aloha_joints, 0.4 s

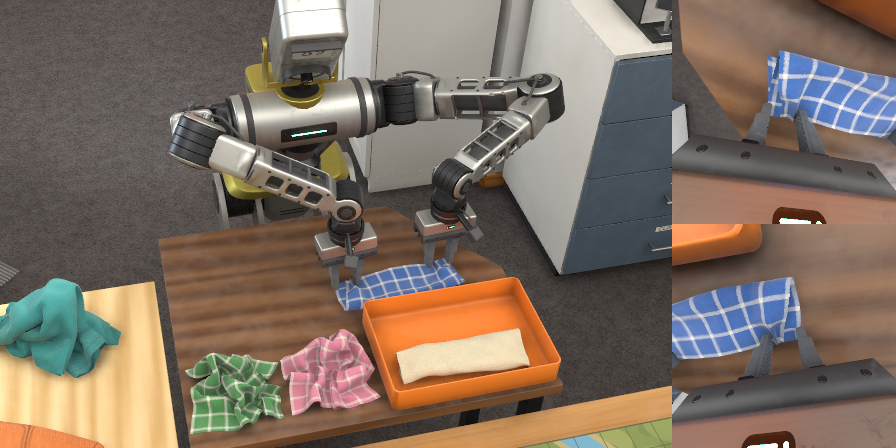R joints 125 9 -121 103 -56 61 -108, 376 5 817, -1 3 -100, 6 -100 -3, 34. L joints 117 55 -114 122 -76 80 -114, 365 204 817, 0 -3 -100, 6 -100 3, 34. Torso joints 234. Base. Camera 1632 -407 2164, -71 22 -67, 28 96 2
[2.051, 0.962, -1.991, 2.130, -1.331, 1.388, -1.992, 0.31, 2.183, 0.151, -2.110, 1.793, -0.984, 1.060, -1.878, 0.31, 0.234, 0.000, 0.000, 0.000]

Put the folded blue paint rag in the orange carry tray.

[2.050, 0.957, -2.007, 2.132, -1.340, 1.372, -1.990, 0.31, 2.183, 0.143, -2.119, 1.793, -0.983, 1.049, -1.878, 0.31, 0.233, 0.000, 0.000, 0.000]
